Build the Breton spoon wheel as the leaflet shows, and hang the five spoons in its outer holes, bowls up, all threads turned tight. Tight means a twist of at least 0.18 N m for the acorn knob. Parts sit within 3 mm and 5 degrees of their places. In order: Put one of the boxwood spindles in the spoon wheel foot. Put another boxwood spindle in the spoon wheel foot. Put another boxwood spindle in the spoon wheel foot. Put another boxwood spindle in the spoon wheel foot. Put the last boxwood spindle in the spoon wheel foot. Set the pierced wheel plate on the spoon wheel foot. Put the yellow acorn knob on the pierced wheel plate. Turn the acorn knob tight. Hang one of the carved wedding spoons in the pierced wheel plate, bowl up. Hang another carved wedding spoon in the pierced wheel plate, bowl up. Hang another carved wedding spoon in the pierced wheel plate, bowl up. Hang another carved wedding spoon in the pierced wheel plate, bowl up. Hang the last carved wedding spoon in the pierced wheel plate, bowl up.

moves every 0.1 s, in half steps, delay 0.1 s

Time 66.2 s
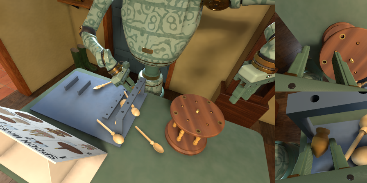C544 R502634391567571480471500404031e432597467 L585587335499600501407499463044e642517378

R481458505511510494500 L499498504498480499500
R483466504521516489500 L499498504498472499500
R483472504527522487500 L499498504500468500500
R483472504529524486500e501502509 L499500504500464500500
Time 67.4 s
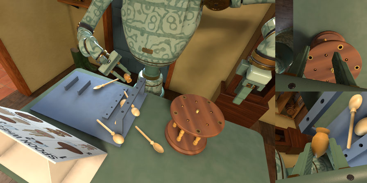C544 R493617393578560483443557441031e429595472 L585587337499600500454500411044e642514379

R501472492528524487500 L499498504500464500500
R508470486528524487500 L499498504500464500500
R517470479528524487500 L499498504500462500500
R524468471528524487500 L499498504500462500500
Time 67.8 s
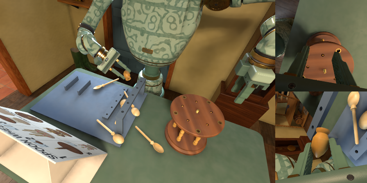C544 R495610390581556481441574468031e431597469 L584586338499600500483500401044e641513379

R533468466528524489500e535514460 L500498504500464500500e500500500
R539466461530522490500e540514453 L499498504500464500500
R542466458530524490500 L499498504500464500500
R543466455530524490500 L498498506500464500500
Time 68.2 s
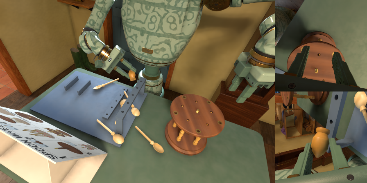C544 R502604382581554480443582492031e439599460 L584586338499600500507500400044e641512379

R543466457528524489500 L498498506500464500500
R545466457528524489500 L498498506500462500500
R545466457528524489500 L500498504500464500500
R545466457530524490500 L500498504500464500500
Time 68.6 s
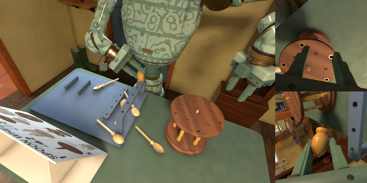C544 R512596372582552477452585522031e448599449 L584586339500600500536500407044e641510379

R543466457530524490500 L499498504500464500500
R543468457530524490500 L499498504500464500500e501494503
R545472457528524489500 L499498504500464500500
R549474457528524489500e538484457 L498498506500464500500
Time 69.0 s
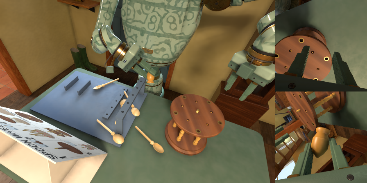C544 R521591364582552475463581545031e457597439 L583586340500600500557500418044e640508379

R554480455529526492500e526476454 L498498506500462500500
R557486453528526494500e522472455 L499496504500462500500
R559492454526526493500e525472458 L499496504500464500500
R561496455527526491500e529472458 L498498506499464502500
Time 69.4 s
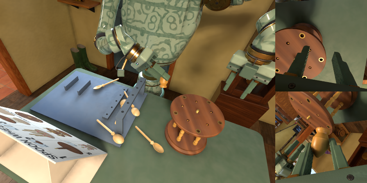C544 R534588353580553471480569569031e463592430 L583585341500600500579500439044e639505380

R566500453528526494500e532468457 L500498506499464502500
R568504453527526496500e536464458 L500498504500464500500
R568506452527528496500e540460458 L499498504500464500500
R566506453528528494500e543458461 L499498504500464500500
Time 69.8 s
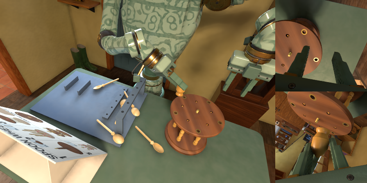C544 R547589344576556468495555583031e471584420 L583585342500600500591500459044e638503380

R566508453528528494500e548452461 L499498504500466500500
R562510458524524494500e546450464 L499496504500470500500
R541522471516518498500e530466477 L499498504500476500500
R518530488e510488491 L499498504500484500500
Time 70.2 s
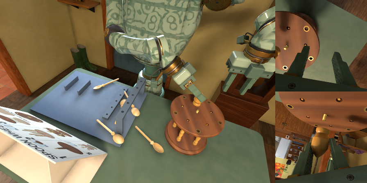C544 R559592335573559466511539591031e480575413 L583585342500600500598500480044e637500380

R503522497e501500498
R498510499500500500500e498500499
hold
hold
